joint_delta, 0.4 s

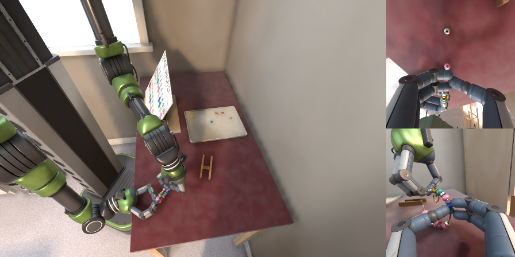R joints 17 5 20 109 -89 -71, 444 -145 49, 96 26 13, 26 -96 -2, 4, tips 0 -11 128, 12 9 131, -12 11 130. L joints -37 9 77 -9 -53 -150, 467 -82 64, -14 -12 -98, 97 -22 -11, 0, tips 0 6 128, 12 -5 130, -12 -4 130. Torso joints 755. Base. Camera 625 -303 732, -20 61 -77, 94 35 2

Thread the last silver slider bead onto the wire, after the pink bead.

R494499502505503500496t500503499i500499499m500492494 Lt500500499i500500499m500500499 B500500500
